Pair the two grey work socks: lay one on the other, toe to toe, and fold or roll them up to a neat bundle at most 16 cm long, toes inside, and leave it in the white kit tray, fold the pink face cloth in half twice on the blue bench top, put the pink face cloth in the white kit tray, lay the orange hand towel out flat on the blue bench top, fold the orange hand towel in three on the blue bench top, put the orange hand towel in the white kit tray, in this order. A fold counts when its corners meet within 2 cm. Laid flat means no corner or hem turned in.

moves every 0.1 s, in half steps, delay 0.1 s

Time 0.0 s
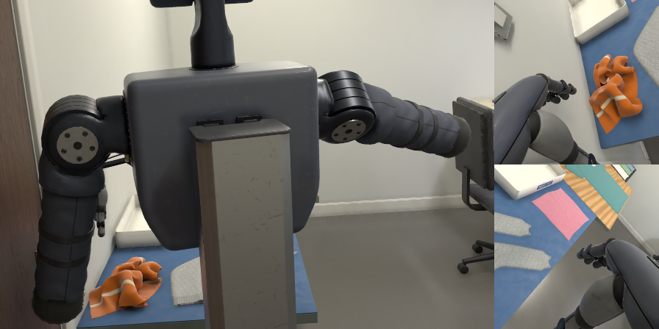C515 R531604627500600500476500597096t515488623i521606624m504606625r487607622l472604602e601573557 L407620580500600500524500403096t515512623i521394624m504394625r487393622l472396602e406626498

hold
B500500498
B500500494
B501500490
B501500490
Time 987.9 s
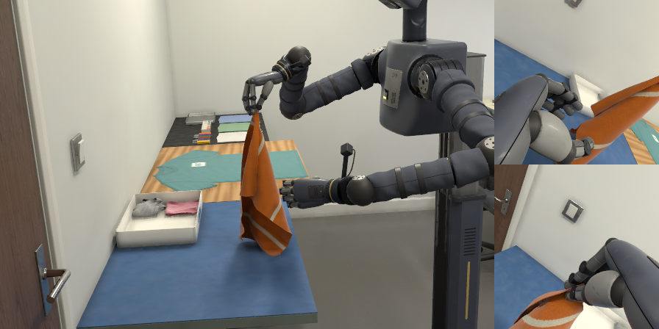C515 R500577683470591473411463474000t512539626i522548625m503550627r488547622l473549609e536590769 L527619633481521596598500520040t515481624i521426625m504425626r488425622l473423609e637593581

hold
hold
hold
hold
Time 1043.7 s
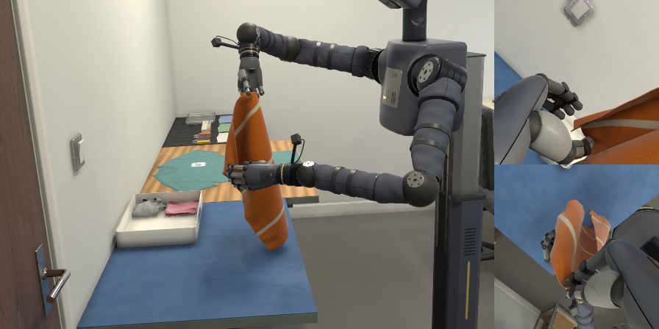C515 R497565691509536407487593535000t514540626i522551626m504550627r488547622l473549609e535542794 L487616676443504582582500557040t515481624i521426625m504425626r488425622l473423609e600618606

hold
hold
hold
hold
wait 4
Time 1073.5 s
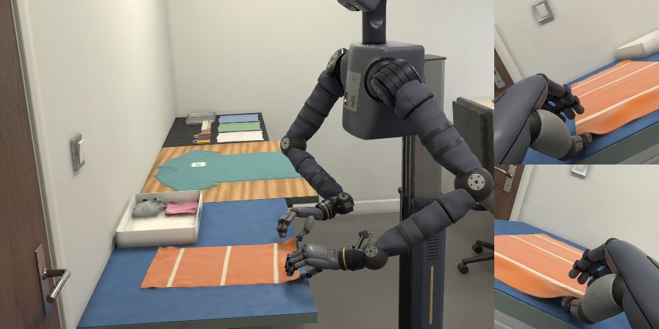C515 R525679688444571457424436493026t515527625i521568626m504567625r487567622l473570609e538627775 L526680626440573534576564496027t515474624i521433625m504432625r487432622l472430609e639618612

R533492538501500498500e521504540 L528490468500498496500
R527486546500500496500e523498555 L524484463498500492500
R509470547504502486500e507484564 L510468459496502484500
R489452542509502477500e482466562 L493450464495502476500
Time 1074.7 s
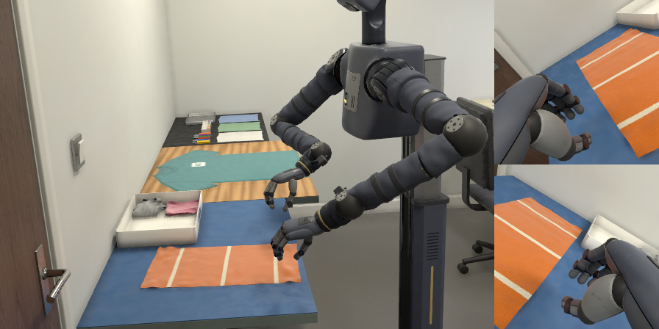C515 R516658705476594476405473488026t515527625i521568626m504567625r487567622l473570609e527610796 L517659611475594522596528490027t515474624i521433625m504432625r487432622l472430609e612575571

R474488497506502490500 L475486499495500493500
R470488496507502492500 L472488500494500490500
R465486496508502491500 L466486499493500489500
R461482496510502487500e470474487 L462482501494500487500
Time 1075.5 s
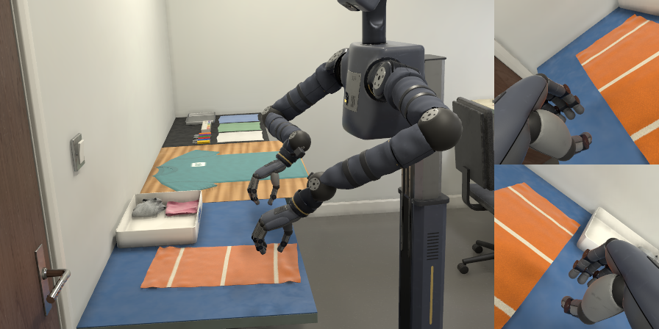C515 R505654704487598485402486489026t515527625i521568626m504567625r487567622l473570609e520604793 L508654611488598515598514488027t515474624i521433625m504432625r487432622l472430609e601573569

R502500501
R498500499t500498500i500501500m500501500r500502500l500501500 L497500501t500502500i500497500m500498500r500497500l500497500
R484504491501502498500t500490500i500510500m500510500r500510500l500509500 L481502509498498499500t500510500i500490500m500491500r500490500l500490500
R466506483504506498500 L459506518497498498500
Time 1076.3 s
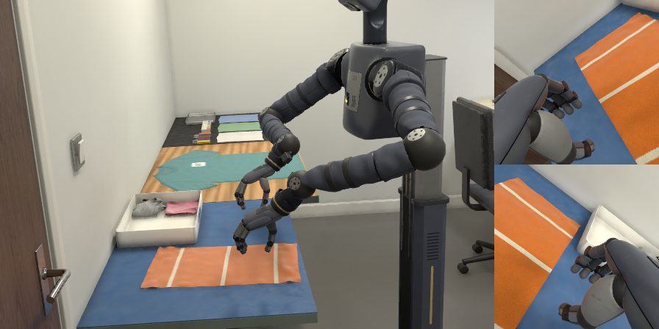C515 R492656697491599492401490495045t515517625i521577626m504577626r487577622l472579609e515604781 L492656618491599512599510491046t515484624i521423625m504423625r487423622l472420609e586591575

R420516458510512494500e475490428 L406516542491494495500
R420518458507512495500e483492430 L409518541491494495500
R427528466506508497500e491496439 L417528535493496496500
R433538477505504496500e497500450 L430538529495498497500
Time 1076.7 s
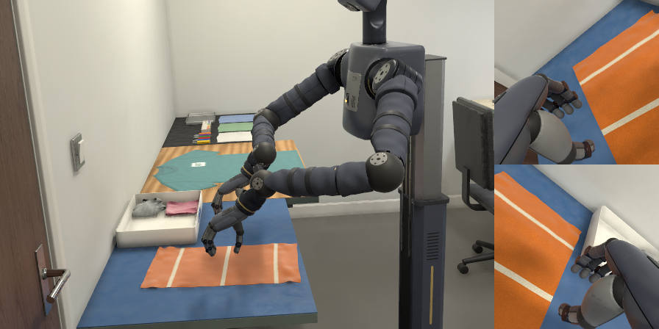C515 R474661688495600499400495504046t515517625i521577626m504577626r487577622l472580609e511602766 L471661627495600506600505495046t515484624i521423625m504423625r487422622l472420609e566602588

R437544484504502498500e501502454 L439544525494498499500
R441546486503500499500e503504455 L446548522494500499500
R449546489503500499500e505504456 L450546517494500499500
R457540491503500499500 L459540515494500499500
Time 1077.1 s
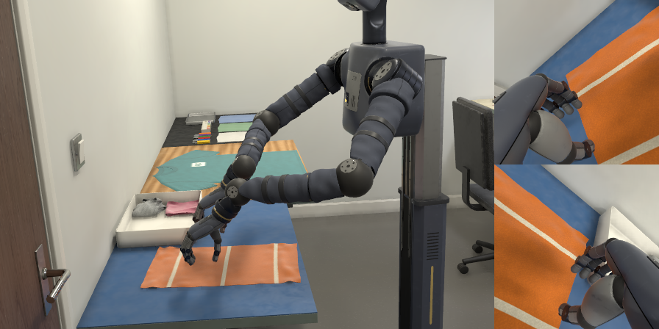C515 R461671684498600503400498505046t515517625i521577626m504577626r487577622l472580609e512603755 L458671632498600502600502495046t515484624i521423625m504423625r487422622l472420609e554607600

R474524494 L473522510
R491508499500500500500 L492508502
hold
hold
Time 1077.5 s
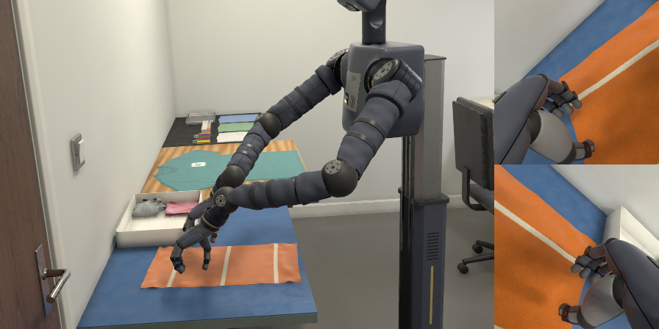C515 R456675683499600504400499505046t515517625i521577626m504577626r487577622l472580609e512603751 L453675634499600500600501495046t515484624i521423625m504423625r487422622l472420609e551608604

hold
R500502500
L498500499
L498500499
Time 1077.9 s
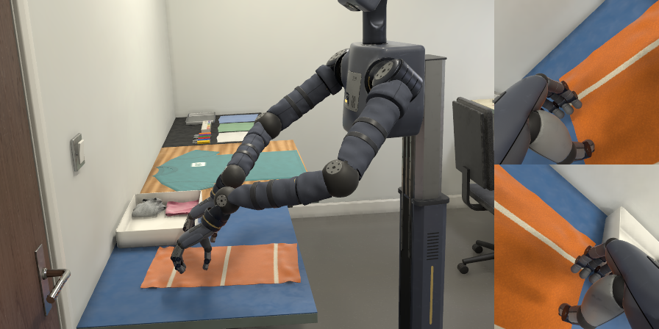C515 R456675683499600504400499505046t515517625i521577626m504577626r487577622l472580609e512603751 L453675633498600500600502495046t515484624i521423625m504423625r487422622l472420609e551608604

hold
hold
R500510500497500501500 L499512490504500500500
R500522500495500501500 L499524481507500500500
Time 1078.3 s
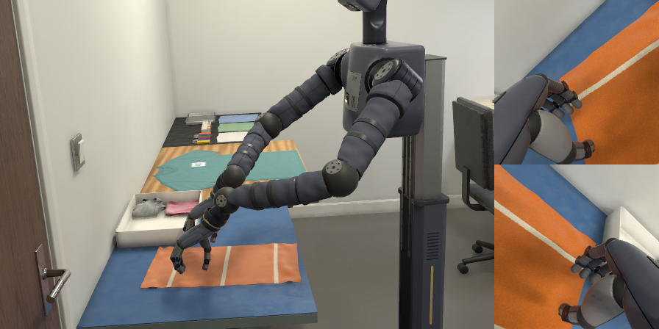C515 R456675683499600503400499505046t515517625i521577626m504577626r487577622l472580609e513603752 L453675633498600501600502495046t515484624i521423625m504423625r487422622l472420609e551608604

R499526502495500501500 L501526482507500500500
R500526500 L502524489504500500500
R500524500 L500524496
R502520501 L500522500
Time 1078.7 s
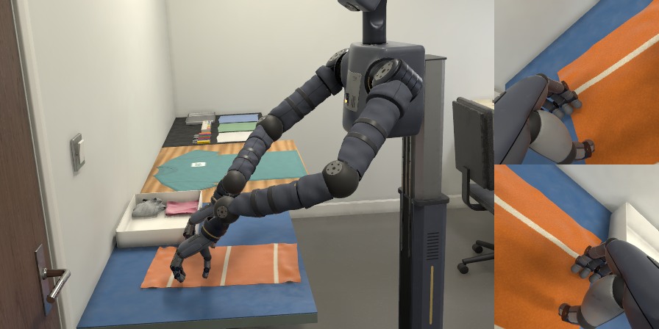C515 R456681683498600500400498505046t515517625i521577626m504577626r487577622l472580609e514606751 L453681630498600505600502495046t515484624i521423625m504423625r487422622l472420609e551609605

R501512503 L502514501
hold
hold
R500502500t499499500
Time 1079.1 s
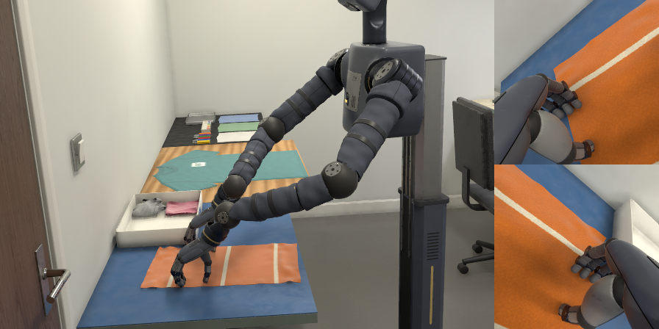C515 R456683683498600500400498505046t516517625i521577626m504577626r487577622l472580609e515607750 L453683630498600505600502495045t515484624i521423625m504423625r487422622l472420609e551610606

hold
R500504500 L500504500
R500506500 L500506500
R500508500
L500508500
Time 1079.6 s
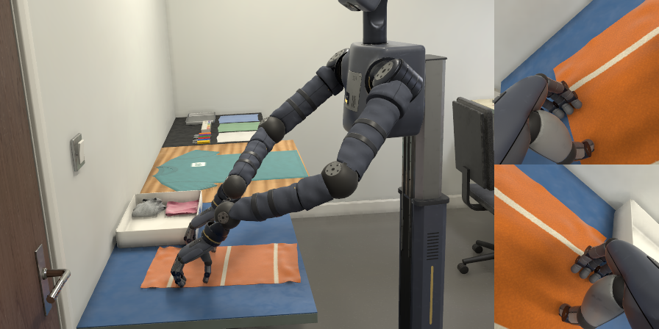C515 R456683683498600500400498505046t515517624i521577626m504577626r487577622l472580609e515607750 L453683630498600505600502495045t515483624i521423625m504423625r487422622l472420609e551610606

R499508502500500500500
Rt500499500
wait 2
Rt500508500i500491500m500491500r500492500l500491500 Lt500491500i500508500m500508500r500509500l500509500
Rt500503500i500498500m500499500r500494500l500494500 Lt500488500i500511500m500511500r500512500l500512500
R499510502t501510499i499495499m500497499r500494500l500494500 Lt500495500i500505500m500504500r500505500l500505500
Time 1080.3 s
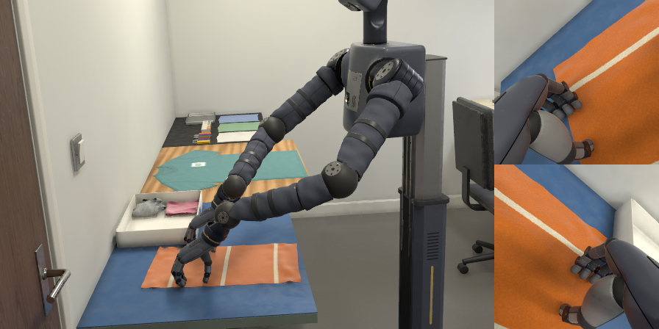C515 R456683683499600500400499505039t515519624i521572626m504572626r487572622l472574609e515607750 L453683630499600505600502495035t514479624i521429625m504429625r487429622l472428609e550610606

R499510502t502517497i499492498m500496499r500495500l500496500 L498510499t501492499i500502500m500501500r500504500l501503500
Rt502519496i499490498m500494499 Lt502486497i500505499m500502499r500503500l500503500
Rl500497500 Lt502482496i500508498m501505499
Rt500509498i500495499m500496499r500497500l500496500 Ll500503500
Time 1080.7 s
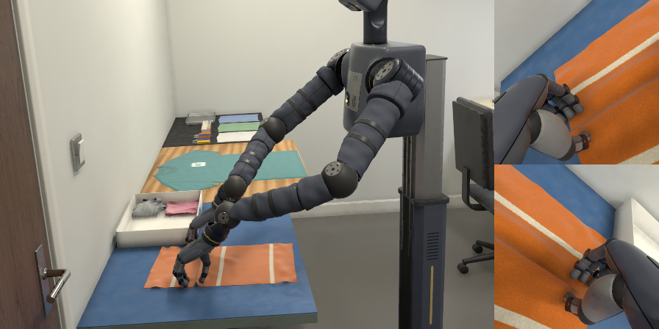C515 R456684683498600500400498505017t516535622i520565624m504569624r487568622l472570609e515607750 L453683630498600505600502495021t516468623i521433625m504432624r487434622l472431609e550610606

R500508500i500495499m500496500r500496500l500496500 Lt501491498i500506499m500504500r500503500l500503500
Rl500496500 L503508499r500503500l500503500
Rt500503500i500496500m500497501r500497500l500497500 Lt500497499m500502500r500503500l500503500
Rt500503499m500498500r500497500l500497500 L502508501501500498500t499499500m500502501r500503500l500503500
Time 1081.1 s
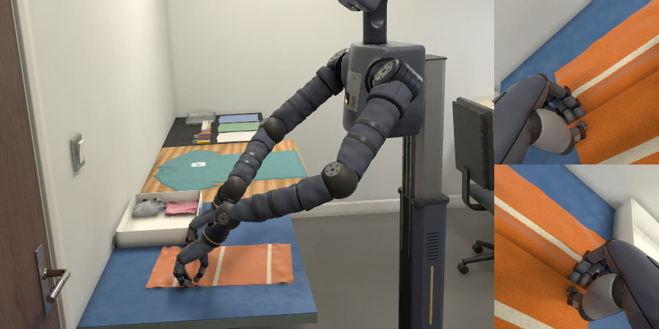C515 R455684683498600500400498505006t516541620i520560623m504564623r487563622l472565609e515607749 L453684630498600505600502495005t517458621i521440624m504437623r487437622l472435609e550610606

R503508499i500497500m500498500r500497500l500497500 L500510500t499502501i500501500m500501501r500503500l500503500
Rt500500501i500499501m500499501r500497500l500497500 Lt499505502i500499501
Rt500496502i500501501 Lt499506502r500502500
Rt499495502m500500501r500498500 Lt499506502i500498501m500499502l501501500
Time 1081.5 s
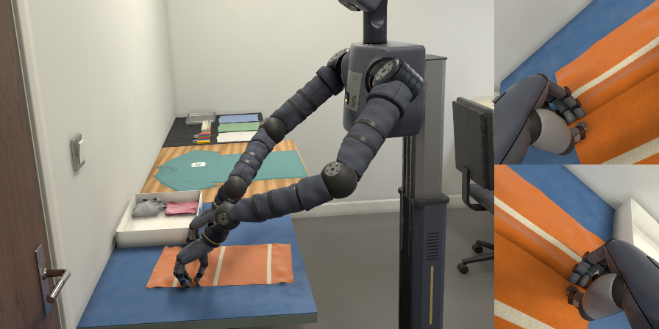C515 R456684683497600500400497505005t516540621i520559624m504562624r487560622l472562609e515607750 L452684630498600505600503495007t516461622i521440624m504438623r487440622l472438609e550610607

R500510500t499495502m500499501r500498500l500498500 Lt499505502r500501500
Rt499495502m500500501r500498500 Lt500505502l500501500
Rt500498501m500500501 Lt500502501i500499500m500500501r500501500l500501500
Rt500504499i500497500m500498500 Lt500496499i500503499m500502500l500501500
Rt501509497i500494499m500497500r500499500l501499500 Lt501490496i500507498m500503499r500501500l500501500
Rt501510497 Lt501489496
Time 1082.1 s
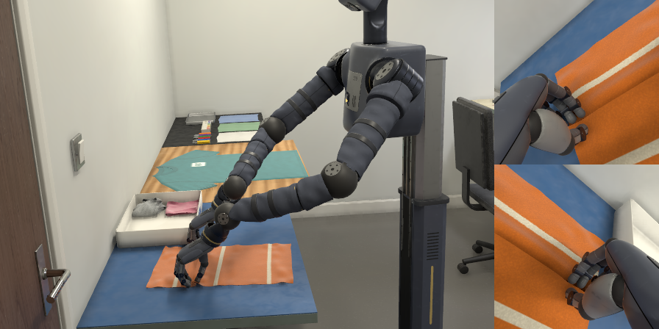C515 R455684683497600500400497505004t516540622i520558624m504560624r487558622l472560609e515607750 L452684630498600505600502495005t516460622i521441624m504440623r487442622l473440609e550610607

Ri500495498m500497499r500498500l500498500 Lm500502500r500501500l500501500
Rt501508497i500494498m500497499
Rt501508497r500498500l500498500 L503512499i499505499
Ll500501500
Lt501492497m500502500r500501500
R500512500 Li500505498
Lt501493498m500502500
hold
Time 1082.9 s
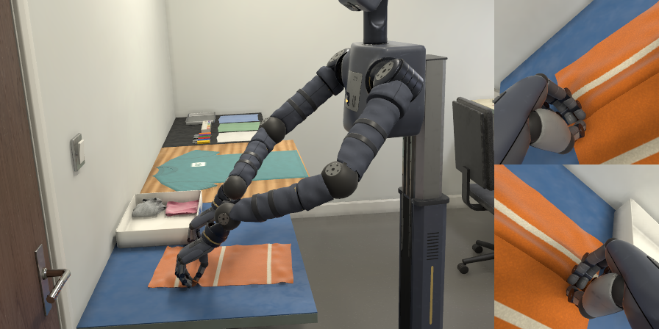C515 R455684683497600500400497505002t516542622i520557624m504559624r487555622l473557609e515607749 L453684630498600505600502495000t515457621i521442624m504442623r487444622l472442609e550610606

hold
Rt501508497 Li499506499m500502500r500501500l500501500
Lt501493497
hold
Lt501492497i500507498m500503500r500501500l500501500
L501514498
Ll500501500
R500504500t500505499i500496499m500498500r500502500l500502500 L501508498t501495499i500504499m500501500r500499500l500499500
R500496500t499496501i500501500m500502501r500506500l500506500 L501500498t500504501i500498500m500496501r500494500l500494500
R500494500t499489503i500506501m500505501r500509500l500508500 L501498498t500512502i500493500m500493501r500492500l500493500
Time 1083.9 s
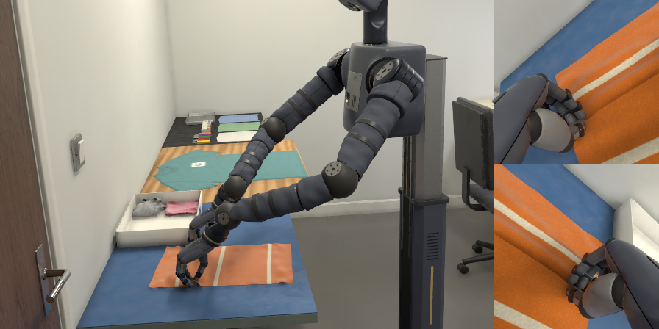C515 R456683683498600500400498505001t516542622i521557624m504559624r487556622l473558609e515607750 L453683630498600505600502495000t515457622i521443625m504443624r487445622l472443609e551610606

Rt499487502i500507501m500506501r500508500l500508500 Lt500514503i500493501m500493501r500491500l500493500
Lt500514502i500494501m500493501l500494500
Lt500506501m500495501
Rt500499500 Ll500498500
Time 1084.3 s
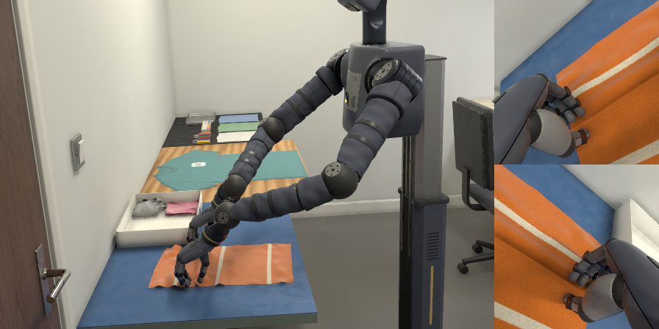C515 R456683683498600500400498505020t515529624i521564625m504564625r487564622l473566609e515607751 L453683630499600505600502495020t515471624i521436626m504436625r487435622l472434609e551610606

Lm500501500
Lm500501500
R499500497 L500500500
Lt500499500
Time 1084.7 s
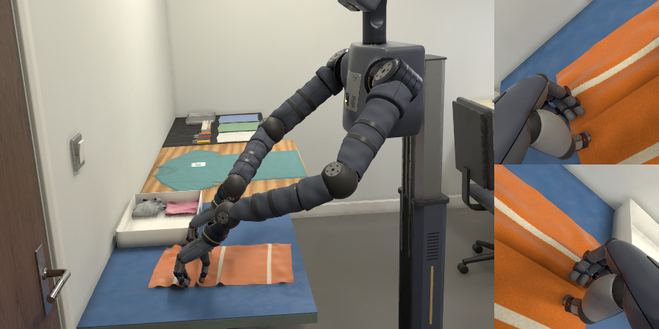C515 R456683683498600500400498505021t515529624i521564625m504565625r487565622l473567609e515607750 L453683630499600505600502495021t515472624i521435626m504435625r487435622l472433609e551610606

hold
hold
Rt500498500i500502500m500502500r500502500l500502500 Lt500502500i500498500m500498500r500498500l500498500
hold
R500502500
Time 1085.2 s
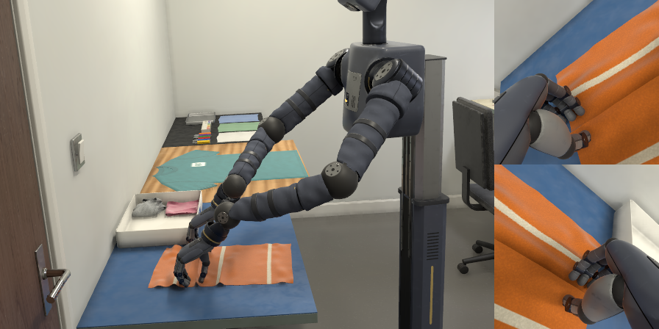C515 R456683683498600500400498505023t515528624i521566625m504566625r487566622l473568609e515607750 L453683630499600505600502495023t515472624i521434626m504434625r487434622l472432609e551610606

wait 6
L502500501
hold
hold
R504480500t500497500i500503500m500503500r500503500l500503500 L504480500502500501500t500502500i500498500m500498500r500498500l500498500
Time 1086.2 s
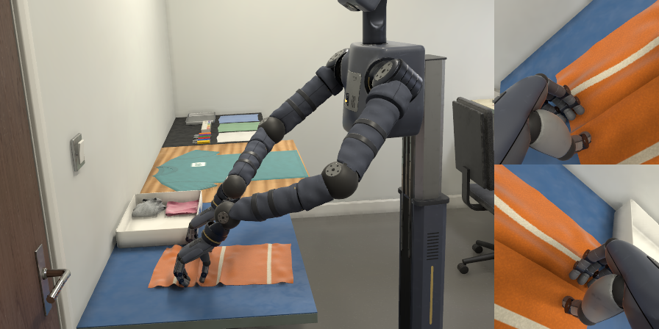C515 R456683683498600500400498505024t515527624i521566625m504567626r487567622l473569609e515607750 L453683630499600505600502495024t515473624i521434626m504433625r487433622l472431609e551610606

R512462500t500489500i500511500m500511500r500511500l500511500 L511462497504500500500t500511500i500489500m500489500r500489500l500489500
R529460498t500484500i500517500m500515500r501512500l501514500 L528460496507500500500t500517500i500483500m500484500r500485500l501486500
R547470495t500486500m500513500r500512500 L548470498507500500500t500514500i500486500m500486500r500486500
R565482492r500508500e502504520 L565482496l501494500
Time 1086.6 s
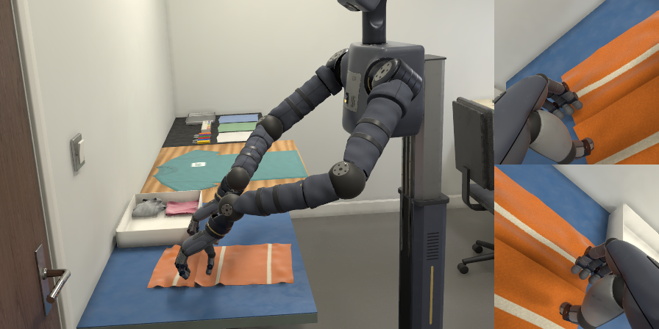C515 R461675682498600500400498505053t515513624i521581625m504580626r488579622l473582609e514606755 L459676630498600509600502495053t515487624i521419626m504419625r487419622l473418609e557608598

R578492490l499504500e507510516 L578492497504500500500l500496500
R584498491l499503500e512516512 L584498498505500499500
R582500490r500501500e513518505 L583498497505500499500
R570498492 L569498497
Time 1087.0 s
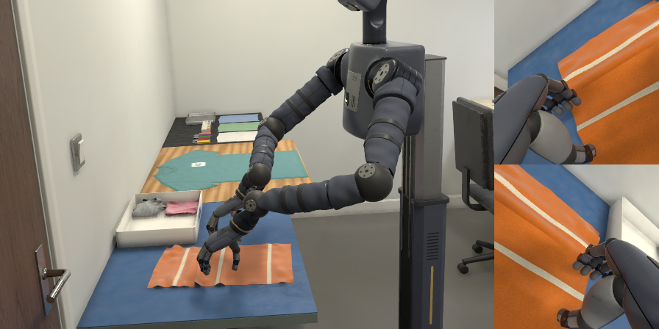C515 R479674680498600500400498505058t515510624i521584625m504583626r487583622l472586609e516609758 L477674629498599512600503495058t515490624i521417626m504417625r487416622l473414609e572607589

R554500495 L555500497503502499500
R530500497 L531500499
L509502501501500498500
hold
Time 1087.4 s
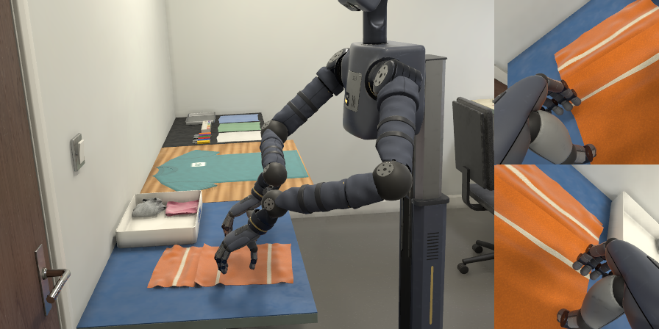C515 R487674679498600500400498505058t515510624i521584625m504583626r487584622l472586609e518611758 L484674629498599514600502495058t515490624i521417626m504417625r487416622l473414609e578606586

hold
R500512500 L500512500
R500524500 L500522500
R500528500 L499528502498500499500
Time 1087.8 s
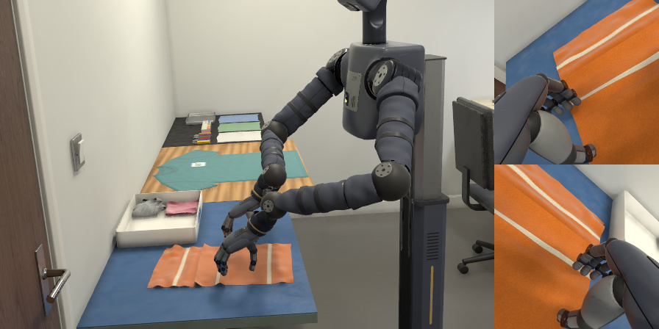C515 R487677679498600500400498505058t515510624i521584625m504583626r487584622l472586609e518612757 L484677629499599514600502495058t515490624i521417626m504417625r487416622l473414609e578607586

R500528500499500497500 L497528501
R500528500 L499528502
R499526502 L500526500498500499500
R500516500e500500496 L503516499
